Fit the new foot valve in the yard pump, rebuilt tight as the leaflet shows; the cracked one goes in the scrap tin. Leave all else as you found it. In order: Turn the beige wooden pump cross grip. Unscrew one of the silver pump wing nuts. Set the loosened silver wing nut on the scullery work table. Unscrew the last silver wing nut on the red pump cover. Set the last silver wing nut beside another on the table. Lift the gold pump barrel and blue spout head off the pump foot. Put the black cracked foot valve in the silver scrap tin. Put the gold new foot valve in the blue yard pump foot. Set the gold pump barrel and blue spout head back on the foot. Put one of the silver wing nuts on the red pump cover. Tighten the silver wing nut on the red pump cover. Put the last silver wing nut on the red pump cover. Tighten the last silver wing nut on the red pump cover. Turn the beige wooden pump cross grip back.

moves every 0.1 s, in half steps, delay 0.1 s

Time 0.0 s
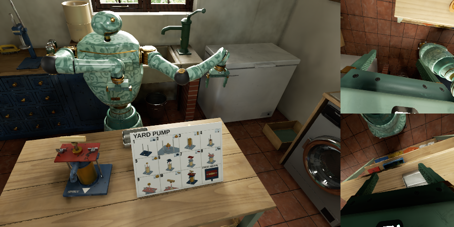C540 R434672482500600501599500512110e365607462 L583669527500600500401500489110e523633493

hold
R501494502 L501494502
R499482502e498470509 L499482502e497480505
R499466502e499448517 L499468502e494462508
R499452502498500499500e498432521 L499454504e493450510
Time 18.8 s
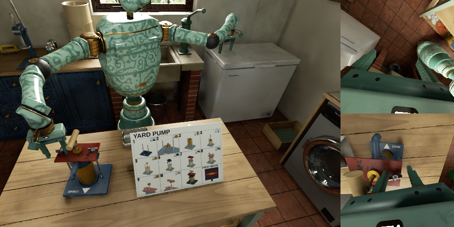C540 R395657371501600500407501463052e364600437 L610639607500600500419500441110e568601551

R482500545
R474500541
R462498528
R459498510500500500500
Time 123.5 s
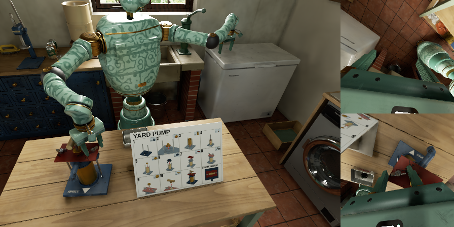C540 R429658378501600499432500427052e381607431 L610639607500600500419499441110e568601551

hold
hold
hold
R501498502500500500460
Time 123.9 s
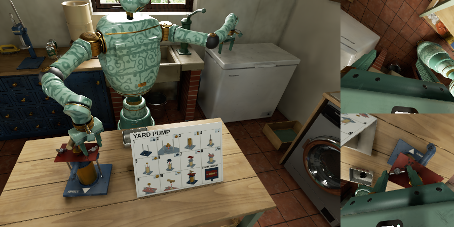C540 R428659378500600499432500427052e378607432 L610639607500600500419499441110e568601551

R501498502500500500460
R501498502500500500461
hold
R501498502500518500500
R501498502502550499500
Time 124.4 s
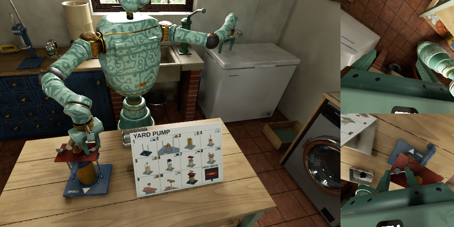C540 R428659378500600499432500427039e378607432 L610639607500600500419500441110e568601551

R501498502502576499500
R500498500501584498500
R500498500501586498500
R500498500503586497500
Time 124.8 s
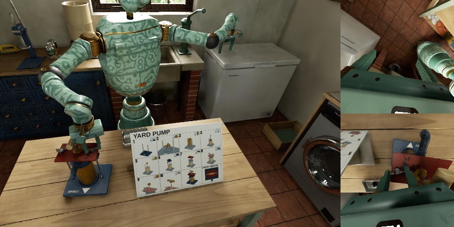C540 R428659378500600499404499471039e378606432 L610639607500600500419500441110e568601551

R500498500503568497500
R500498500501538498500
hold
hold
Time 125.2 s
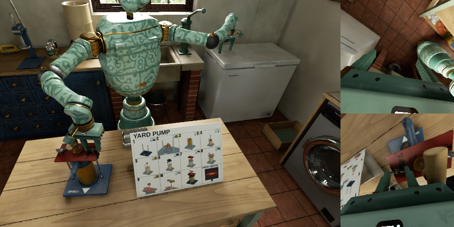C540 R428659378500600499400500508039e379605432 L610639607500600500419500441110e568601551

hold
hold
R501498502
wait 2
R501496502499520498500e498490499
R501496502499534498500
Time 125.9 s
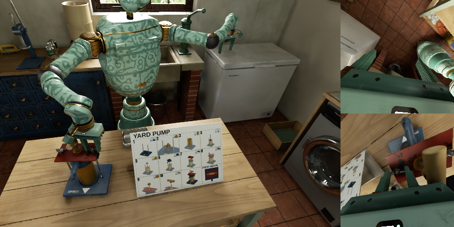C540 R428659378500600499400500509039e378605432 L610639607500600500419500441110e568601551

R501496502499530498500
hold
hold
hold
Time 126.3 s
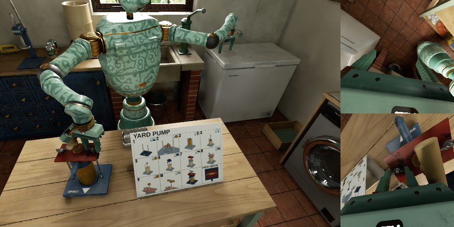C540 R428659379500600499403500524038e378604432 L610639607500600500419500441110e568601551

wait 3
R500494500
hold
hold
R500494500499502498513
hold
hold
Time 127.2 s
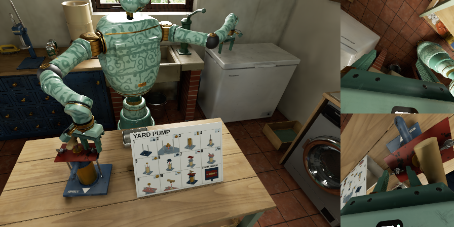C540 R428658378500600499403501525051e378604432 L610639607500600500419500441110e568601551

hold
R498480501
R499442502
R499412502
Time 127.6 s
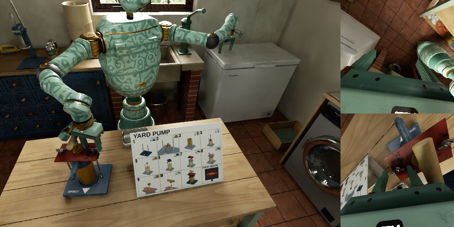C540 R428653378501600499403501525051e378602431 L610639606500600500419500441110e568601551

R499404502
R492416500502494501509
R479438500502486501500
R464462498502478499500
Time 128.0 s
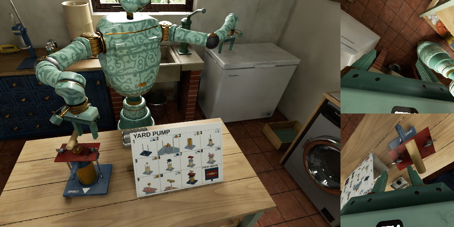C540 R427637378500600499403501523060e378596431 L610639607500600500419500441110e568601551

R449484496500472500500
R443498496500468500500
R443502496501466502500
R455502496501474502500
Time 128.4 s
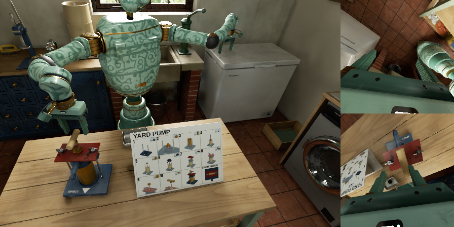C540 R416634377501600500400501499060e372595433 L610639607500600500419499441110e568601551

R477500499500486500500
hold
hold
hold
hold
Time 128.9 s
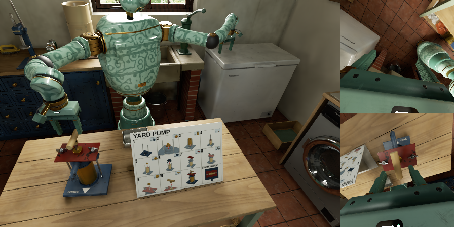C540 R413634377501600500400501493060e370596434 L610639607500600500419500441110e568601551

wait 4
R500502500
hold
hold
R499500502
hold
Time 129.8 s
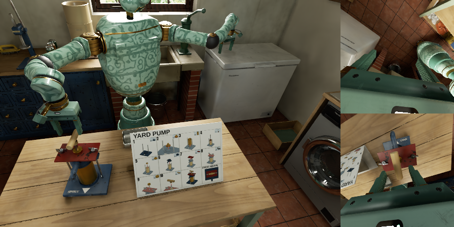C540 R413635377500600500400501493060e370596434 L610639607500600500419500441110e568601551

R498504501
R500524500500502500500
R502548501501504502500
R502558499
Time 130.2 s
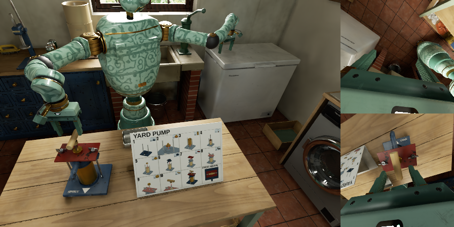C540 R413638377500600500400500494060e370598434 L610639607500600500419499441110e568601551

R500552500
R498532501
hold
hold
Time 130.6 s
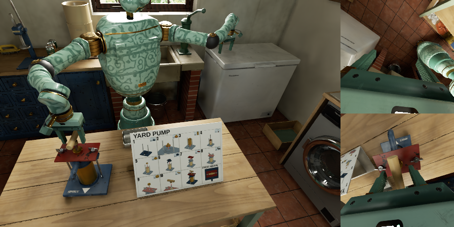C540 R413647377500600501400500495060e369601434 L610639607500600500419500441110e568601551

R501498502500500500460
R500500500500500500460
R500500500500500500460
R500500500500500500478
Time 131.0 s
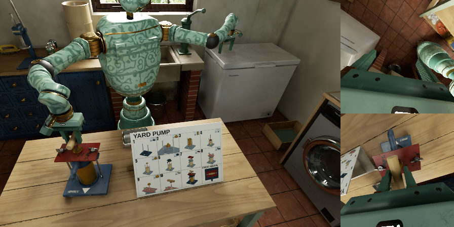C540 R413647377500600500400500495022e370601434 L610639607500600500419500441110e568601551

R500500500500508500500
R500500500500544500500
R500500500501582498500
R501500502501602498500e494484502
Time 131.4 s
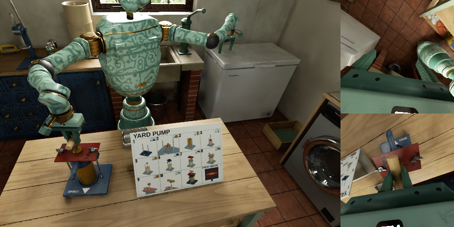C540 R413647377499600500401499515021e369600434 L610639607500600500419499441110e568601551

R501500502501606498500
R501500502501608498500
R500500500501608498500
R500500500502606499500
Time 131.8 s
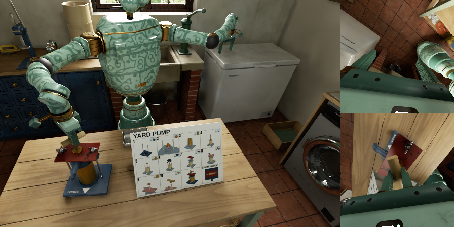C540 R413647377500600500432500573021e369598434 L610639607500600500419500441110e568601551

R500500500503600497500
R500498500501564498500
R500498500501526498540
R501498502502504499540
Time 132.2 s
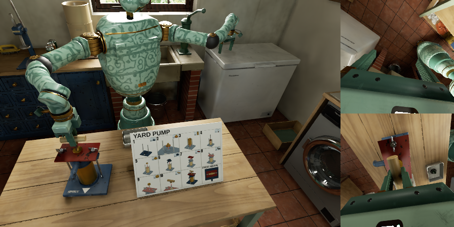C540 R413647377500600500492500600024e369596434 L610639607500600500419500441110e568601551

R499498502500500500532
hold
R498500501
hold
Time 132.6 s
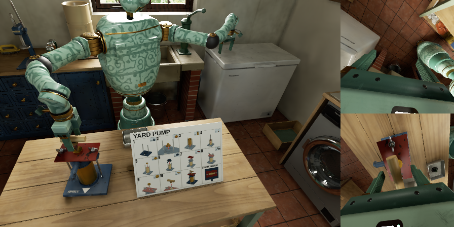C540 R413647377500600500493500600071e368596434 L610639607500600500419500441110e568601551

hold
hold
R499456504
R498416513500500500538
R495412541
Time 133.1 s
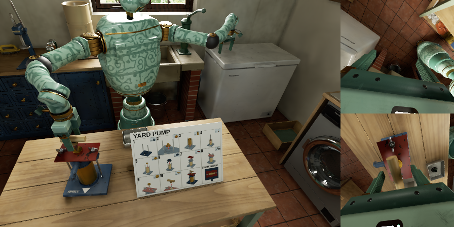C540 R413642378500600500493500600074e368594435 L610639606500600500419500441110e568601551

R490438574
R486464596
R485482605
R487492610
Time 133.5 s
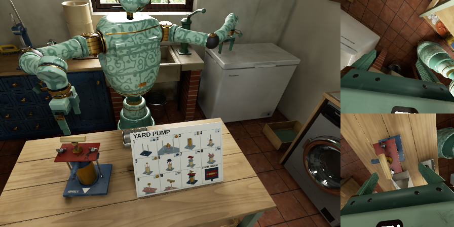C540 R411630393500600499493501600109e356591441 L610639607500600500419500441110e568601551

R489494603
R493496567
R498498528
hold
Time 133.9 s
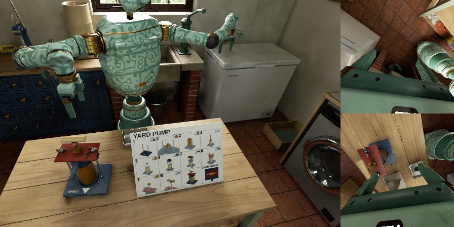C540 R409629409500600498493502600109e349592446 L610639607500600500419499441110e568601551

hold
R499500502
hold
hold
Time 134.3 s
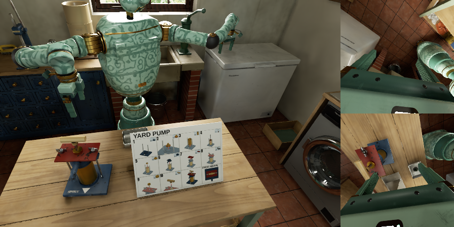C540 R409629410500600500493500600109e349592446 L610639607500600500419500441110e568601551

hold
hold
hold
hold
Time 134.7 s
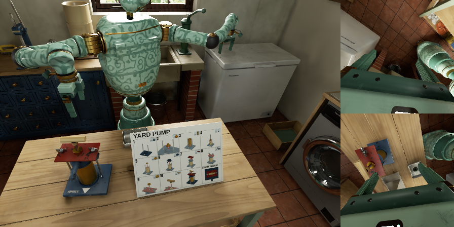C540 R409629410500600500493500600109e349592446 L610639607500600500419500441110e568601551

hold
hold
hold
hold
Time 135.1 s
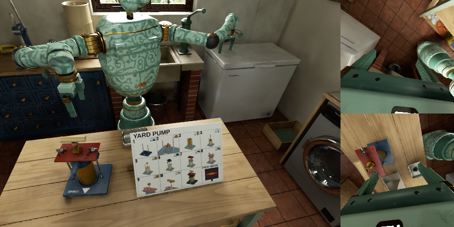C540 R409629410500600500493500600109e349592446 L610639607500600500419500441110e568601551

done
